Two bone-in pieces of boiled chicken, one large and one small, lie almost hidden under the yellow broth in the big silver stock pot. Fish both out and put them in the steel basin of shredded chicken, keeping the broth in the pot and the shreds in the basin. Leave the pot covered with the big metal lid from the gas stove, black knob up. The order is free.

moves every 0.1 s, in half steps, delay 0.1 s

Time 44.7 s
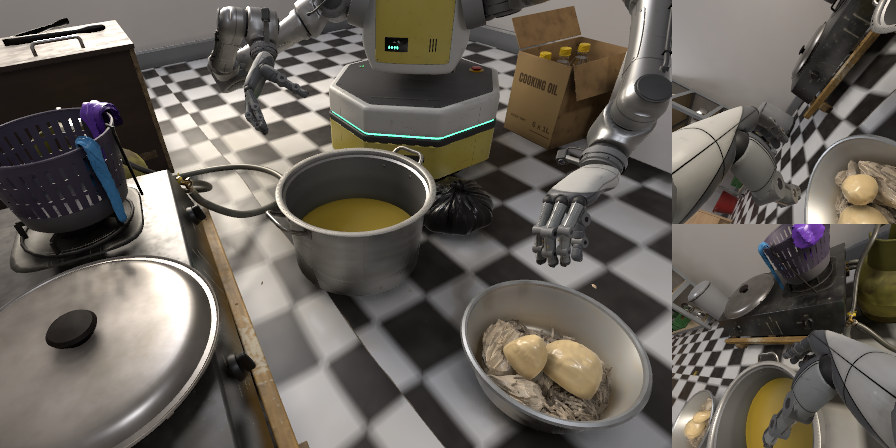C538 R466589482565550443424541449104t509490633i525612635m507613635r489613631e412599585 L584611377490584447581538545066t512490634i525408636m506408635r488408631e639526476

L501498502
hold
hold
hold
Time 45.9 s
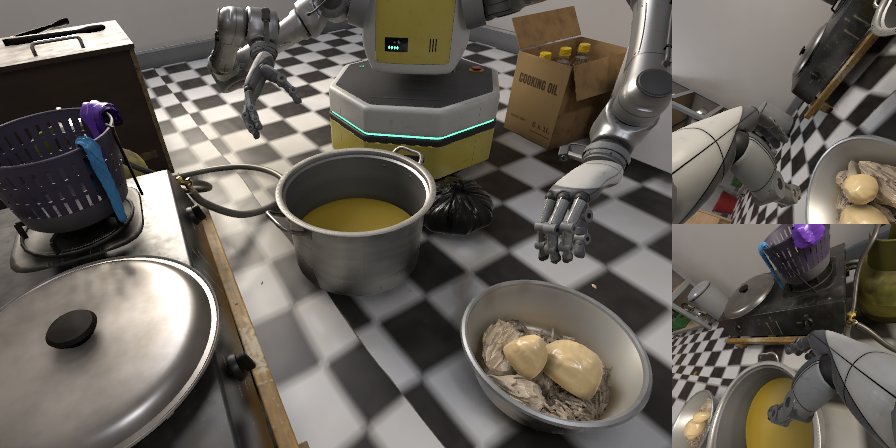C538 R466589482565550443424541449097t513516635i525623630m505637628r483636622e412599585 L585610377490585448581537546066t512490634i525408636m506408635r488408631e639525476

Rm500511493r499511491
Ri501505497m500508495r499509492
Rm500505498r499507494
Rt500499500m500504498r499505496
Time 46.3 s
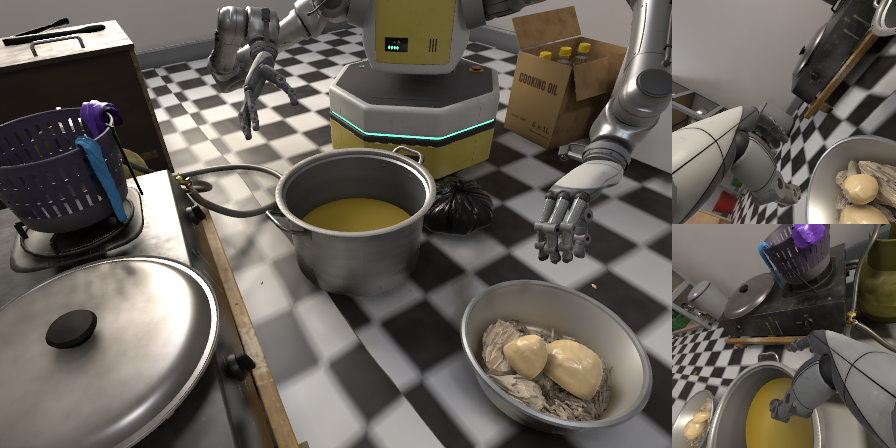C538 R466589482565550443424541449102t514522634i526629627m505651620r482650611e412599585 L585610377490585448581537546066t512490634i525408636m506408635r488408631e639525476

Rt500498500i500505497m500504498r500504497
Rt500499500i500505496m500505497
Ri500505496m500504497
Rt500501499i500505496m500504496r500502498
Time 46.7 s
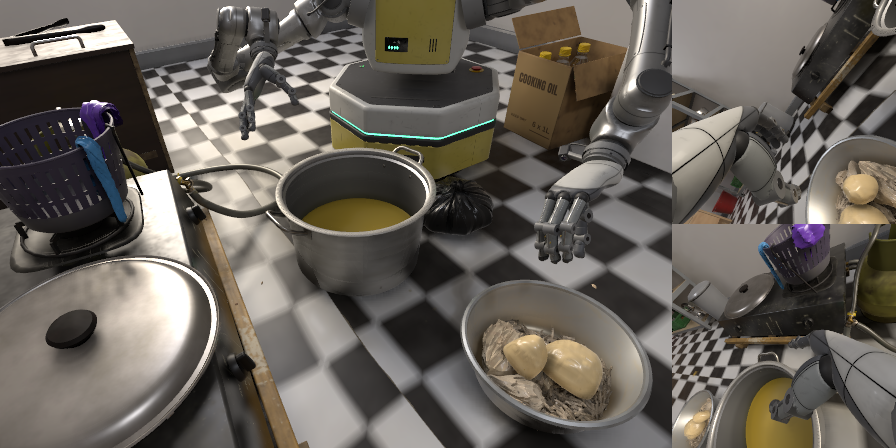C538 R466589482565550443424541449104t514521634i527635623m505658617r481657605e412599585 L585610377490585448581537546066t512490634i525408636m506408635r488408631e639525476

Rt500502499m500504496r499502497
R501496502m500503498r499502497
Ri501505496r500503496
Rt500500501m500502499
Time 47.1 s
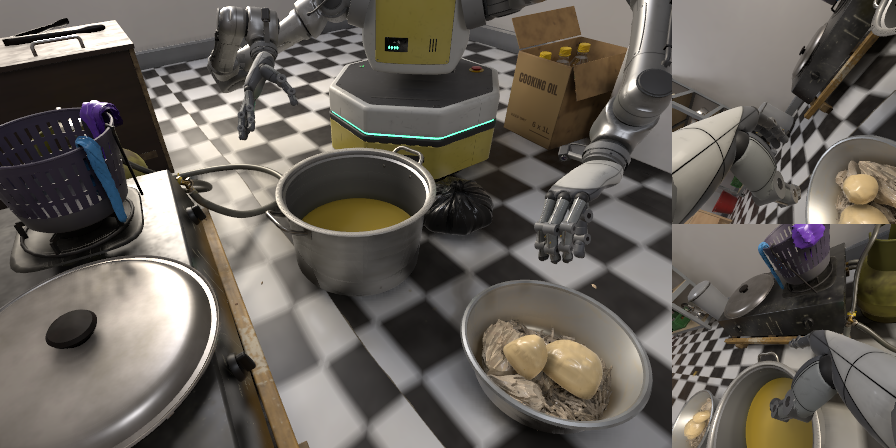C538 R466589482565550443424541449104t514523634i527637622m504663612r481657605e412599585 L585610377490585448581537546066t512490634i525408636m506408635r488408631e639525476

Ri501505496m500503498r500503496
Ri500505496r500501498e496492502
Ri500505496e486474508
R500498500i500505496m500502498e479458512
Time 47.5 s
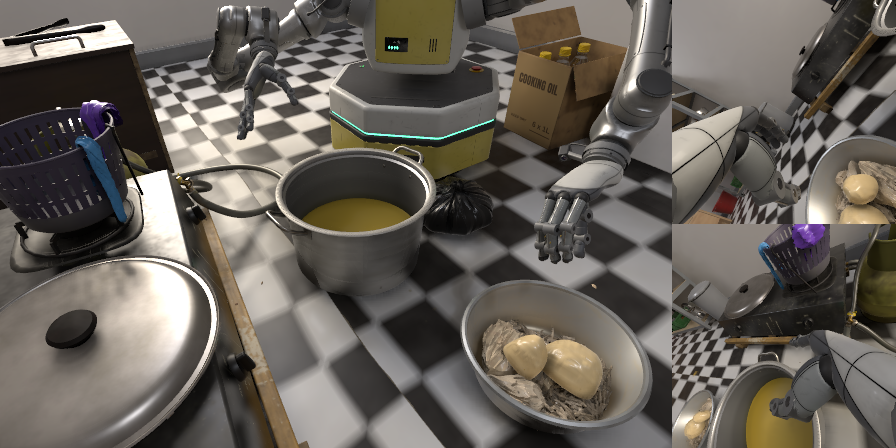C538 R466589482565550443424541449104t514523635i527640620m504666610r481659603e412598585 L585610377490585448581537546066t512490634i525408636m506408635r488408631e639525476

R499498498499500498500i501505496m500502497r499503496e482462512
R494492494496504493500i501504496m500502497e492484511
R488488486493506488500i501504496m500503496
R482482476488510482500i500505496m500504495r500501498
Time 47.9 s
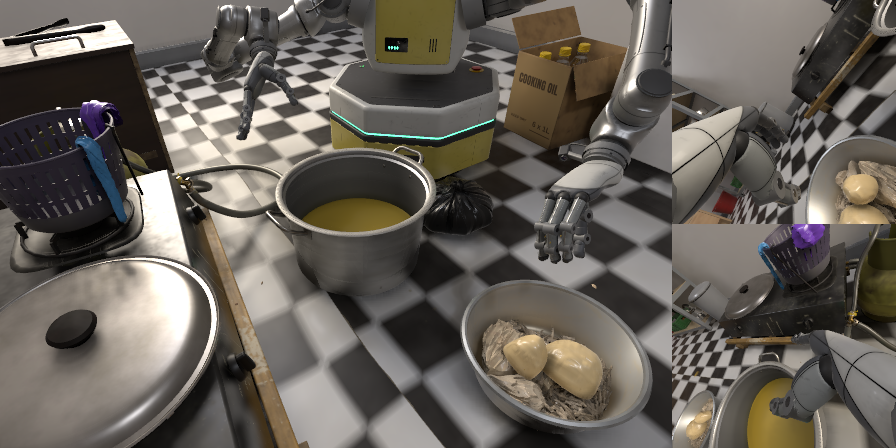C538 R466588482566549442424542450104t514523634i528645616m504666610r481659603e409591588 L585610377490585448581537546066t512490634i525408636m506408635r488408631e639525476

R476476465484514475500
R472474461482516471500i500504496m500501499
R470472457482516471500i501504495r500503496
R471474456482516471500i501504495
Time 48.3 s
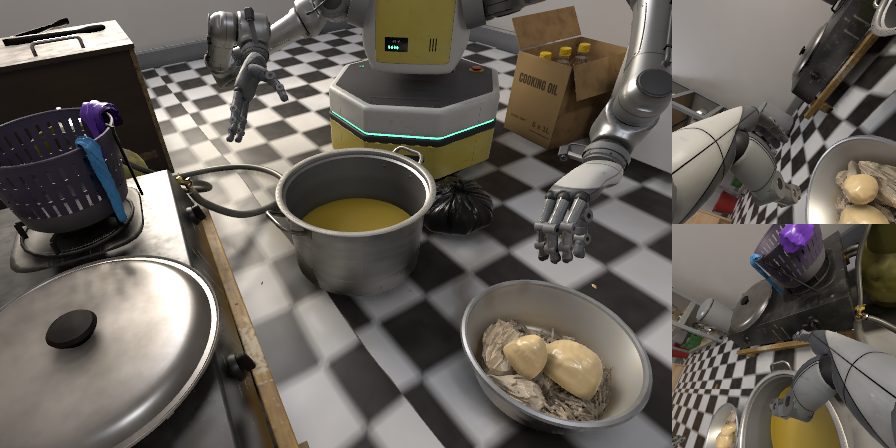C538 R461583475567531432428550452104t514523634i528650611m504669606r481657605e411597588 L585610377490585448581537546066t512490634i525408636m506408635r488408631e639525476

R472474458481516469500i501504495m500499501
R473476460481518469500i500504495
R474478462481518469500i500504495m500499501
R477480462481518469500i500504495m500498502
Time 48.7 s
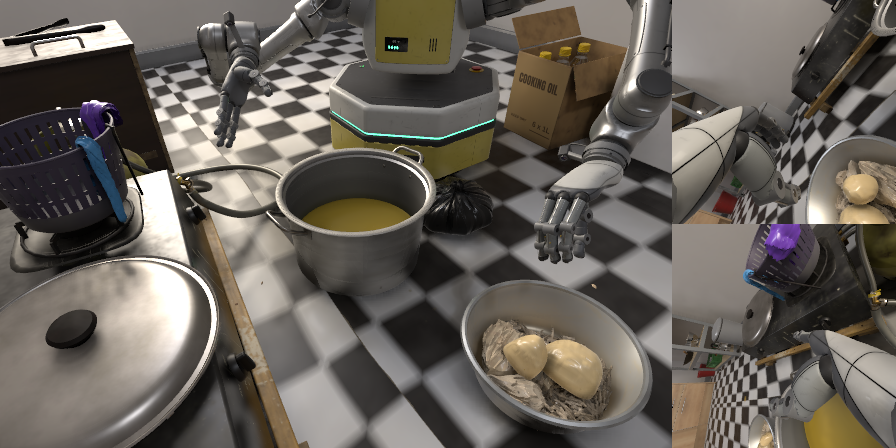C538 R455577465563508423434558453104t514523634i529652608m504668608r481659603e416606584 L585610377490585448581537546066t512490634i525408636m506408635r488408631e639525476

R478484464484516470500
R478484464484516470500
R481484465481518469500i501504495e548550467
R483488468481518469500e555554467
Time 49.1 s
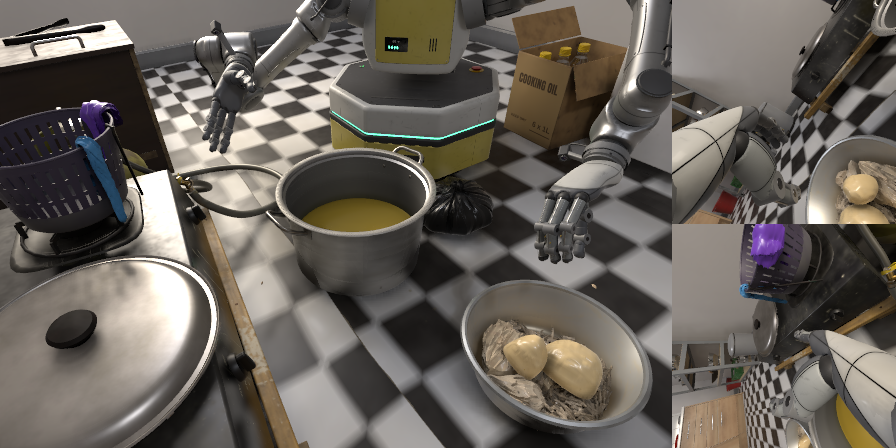C538 R450573457553485416442566452104t514523634i528654607m504666610r481659603e423614579 L585610377490585448581537546066t512490634i525408636m506408635r488408631e639525476

R484490470481518469500i501504495
R485492472482516471500i500502497
R487494473482516471500
R488494474483518468500i500499501
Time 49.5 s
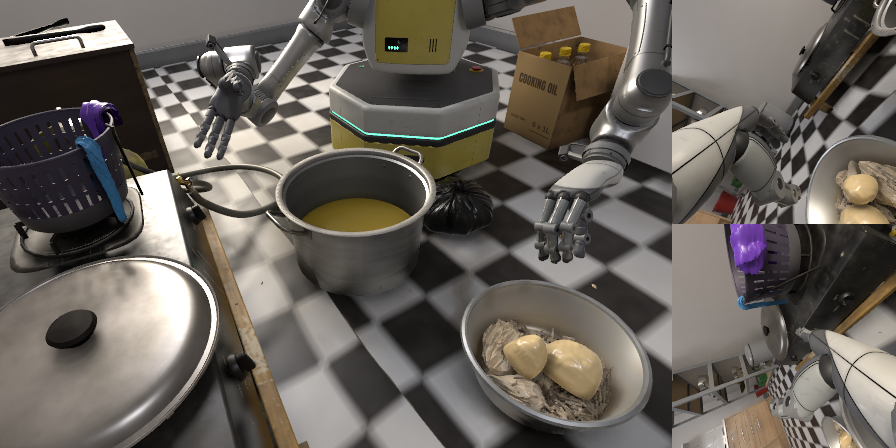C538 R445570450537464414452571449104t514523634i529658602m504666610r481659603e434624572 L585610377490585448581537546066t512490634i525408636m506408635r488408631e639525476

R488494474483518468500i500497503
R487494473481518469500
R487496468481516469500
R484498467483516468500
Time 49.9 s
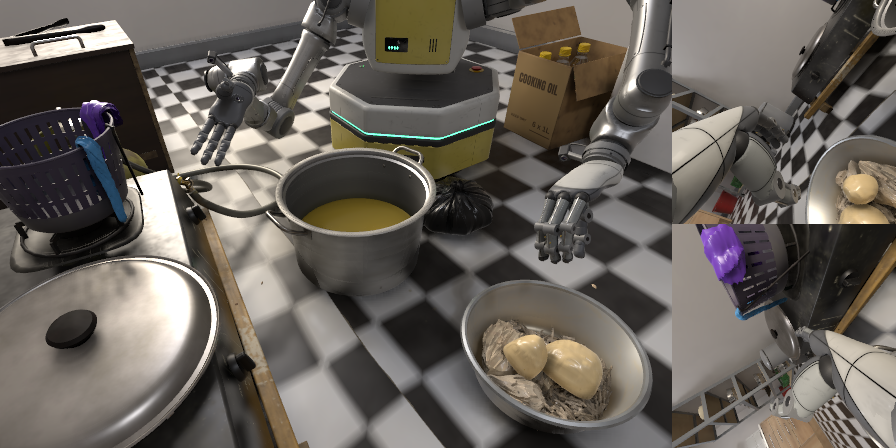C538 R442568444518447417461574445104t514523634i529655604m504666610r481659603e447631565 L585610377490585448581537546066t512490634i525408636m506408635r488408631e639525476

R483500466484518470500
R484504463484518470500r500501499
R487508464483516468500
R487508468483516468500
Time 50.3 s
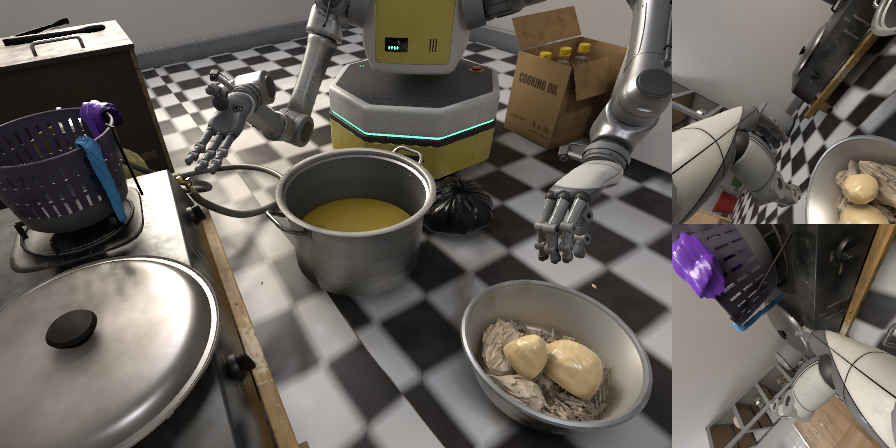C538 R437568437496436424470574439104t514523634i529655605m504666610r481659602e463635555 L585610377490585448581537546066t512490634i525408636m506408635r488408631e639525476

R486516467486516474500r500499500
R483530457491510484500r500499501e548494467
R480548452r500497503
R479560454
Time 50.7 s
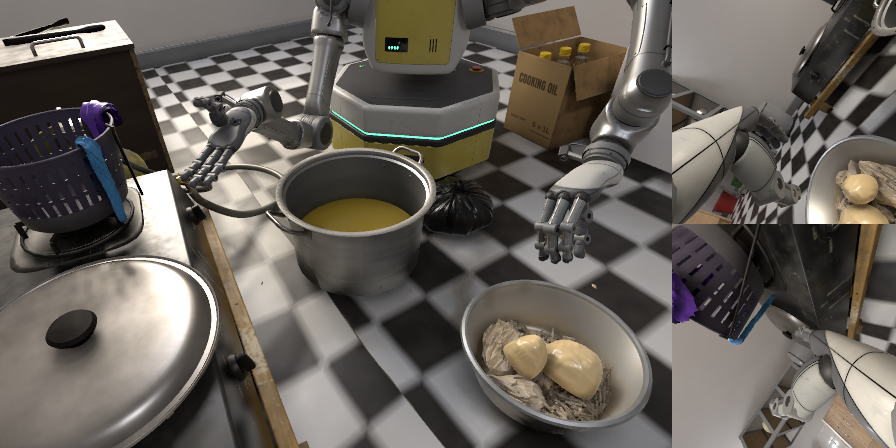C538 R433572430478431432477572434104t514523634i529655605m504666610r481659602e477635547 L585610377490585448581537546066t512490634i525408636m506408635r488408631e639525476

R481566458
R484560459
R485548456
R484534454
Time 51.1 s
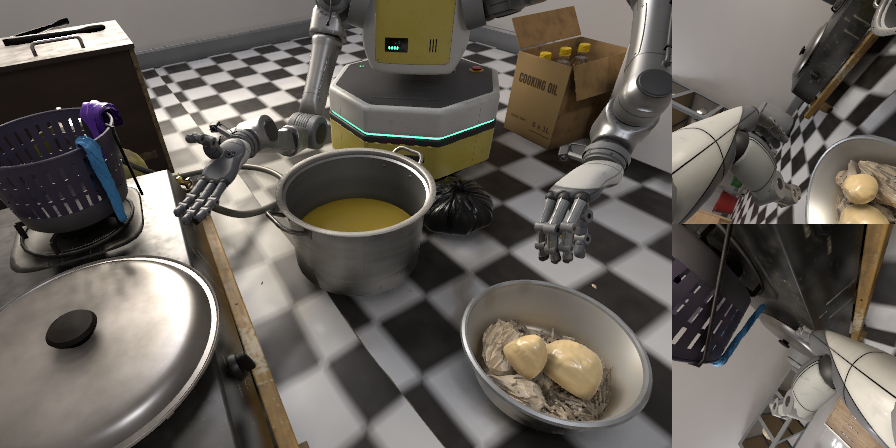C538 R430585420477430432477572434104t514523634i529655605m504666610r481656605e472633546 L585610377490585448581537546066t512490634i525408636m506408635r488408631e639525476

R484524454e476470472
R483514461e480470472
R488510470e486476478
R492502486
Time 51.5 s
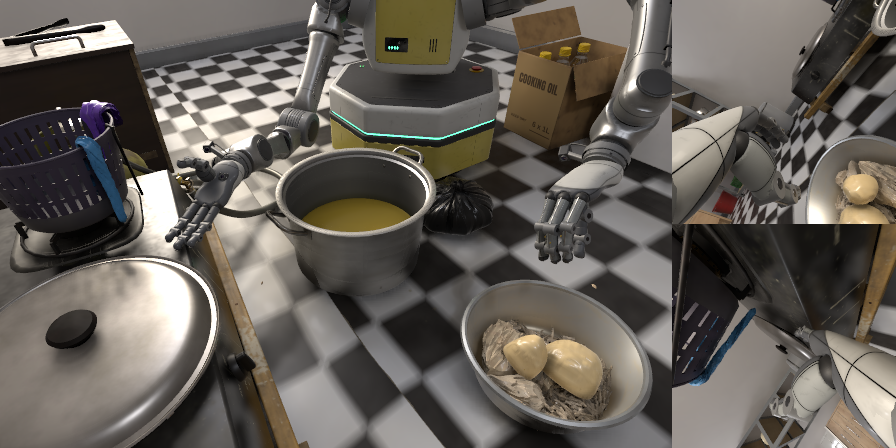C538 R427591411477430432477572434104t514523634i529655605m504666610r481656605e466627541 L585610377490585448581537546066t512490634i525408636m506408635r488408631e639525476

R498500496
hold
hold
R497502486
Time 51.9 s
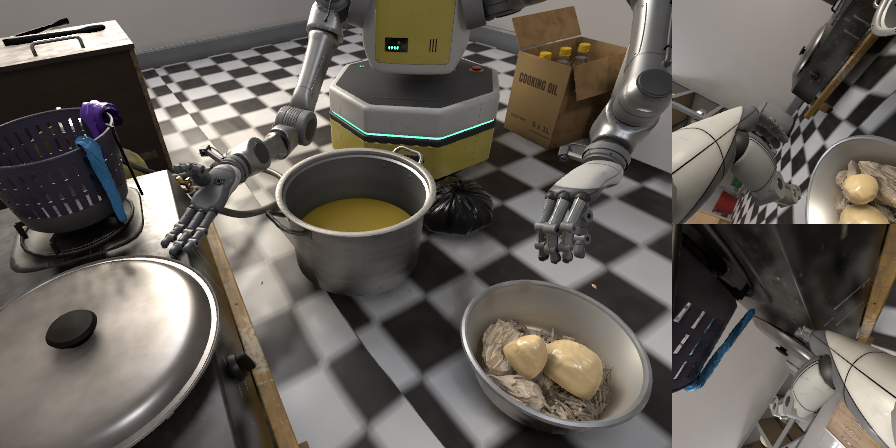C538 R426591409477431432477572434104t514523634i529655605m504666610r481656605e465626540 L585610377490585448581537546066t512490634i525408636m506408635r488408631e639525476

R493504470
R488502466
R487500468
R488500470m501501499
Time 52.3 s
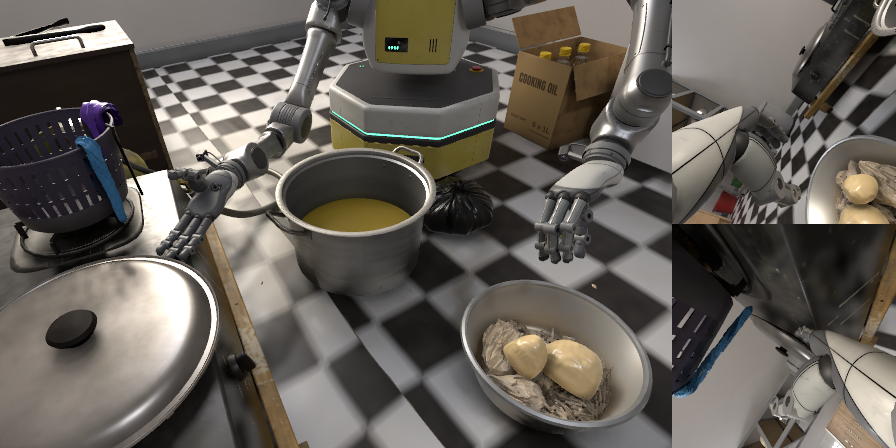C538 R424592404477430432477572434104t514523634i529655605m504665611r481656605e462621536 L585610377490585448581537546066t512490634i525408636m506408635r488408631e639525476

R490500469
R489500467m501502498
R489498467m500503497
R488498470m499503496
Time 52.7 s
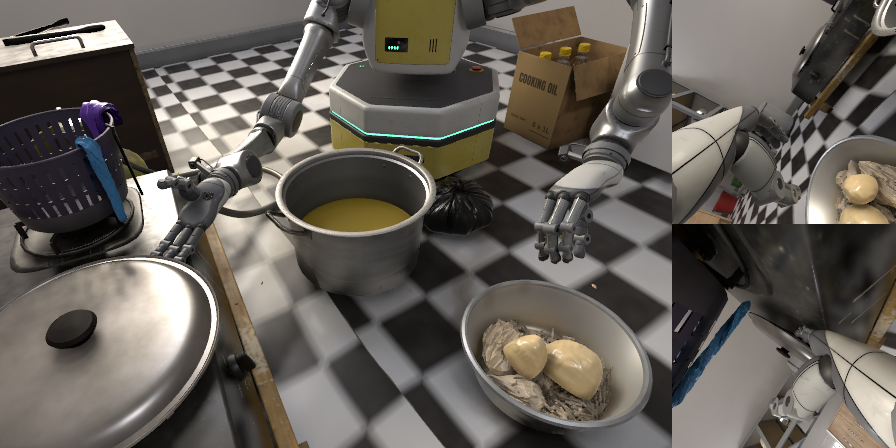C538 R422592397477430432477572434104t514523634i529655605m505665611r481656605e457612531 L585610377490585448581537546066t512490634i525408636m506408635r488408631e639525476

R490498469
R493500470m498504495
R491496475m499504495
R492496486m500504495e493458479
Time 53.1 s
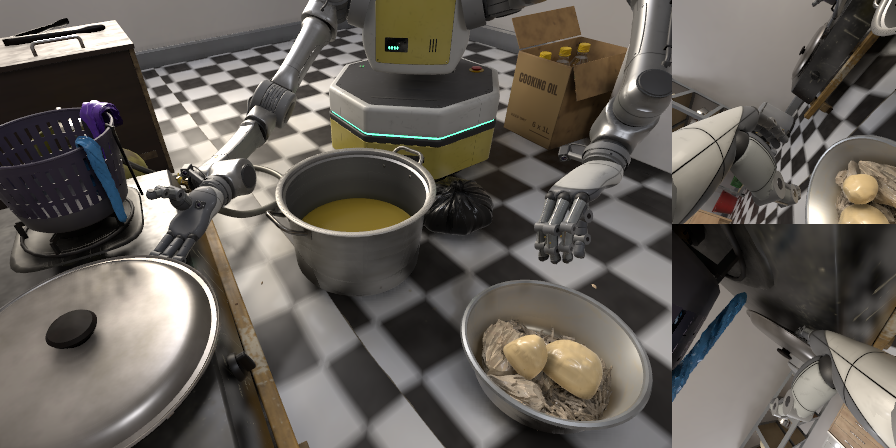C538 R420593390477430432477572434104t514523635i529655605m504666611r481656605e454601524 L585610377490585448581537546066t512490634i525408636m506408635r488408631e639525476

Rm502504495
hold
Rm503504495
R499500503t501506500i499496505m502504494r502493508
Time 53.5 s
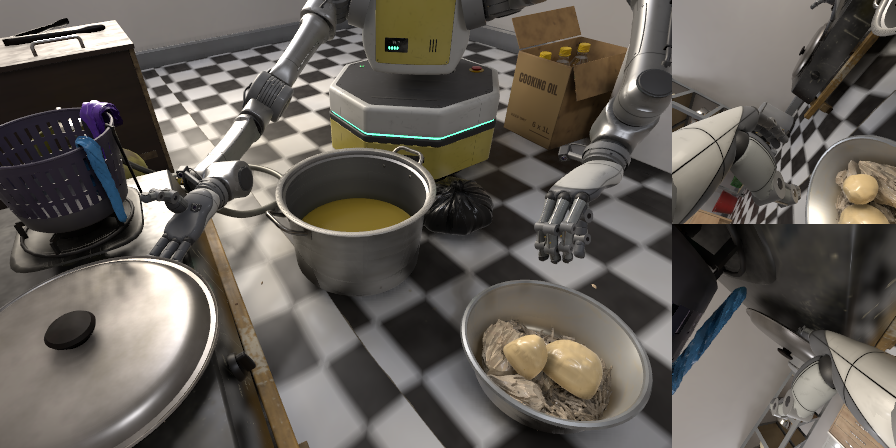C538 R419592388477430432477572434104t514523634i529655605m504667609r481656605e453596522 L585610377490585448581537546066t512490634i525408636m506408635r488408631e639525476

Rt501509500m502496504r504490510
Ri499496505m502489511r506489510
Ri500489510m503489511r509489509
Ri500489509m502488510r509488508
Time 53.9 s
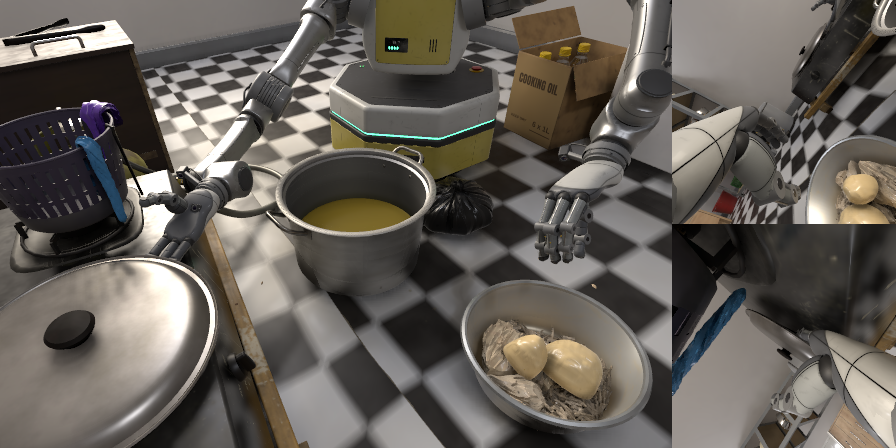C538 R419593388477431432478572434104t515531635i528651609m506662614r485648614e453596522 L585610377490585448581537546066t512490634i525408636m506408635r488408631e639525476

Ri500489509m500488510r507488508
Ri499488508m499487509r502487507
Ri499488507m499487508r496487507
Ri499488507m499488507r492487507
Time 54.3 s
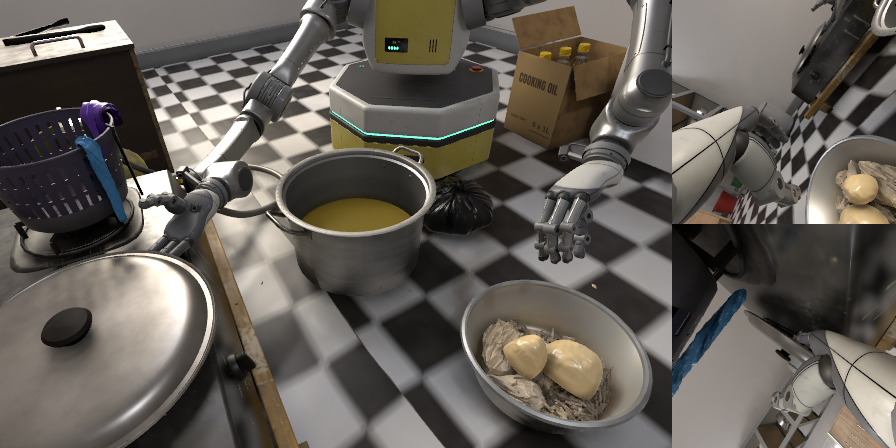C538 R419593388477431432477572435093t515532635i528637621m508646628r494633624e453596522 L585610377490585448581537546066t512490634i525408636m506408635r488408631e639525476

Ri499487506m500490505r492486506
Ri499487505r493486505
Ri499487505r497486504
Rt500501499i499487503m500497500r502488503
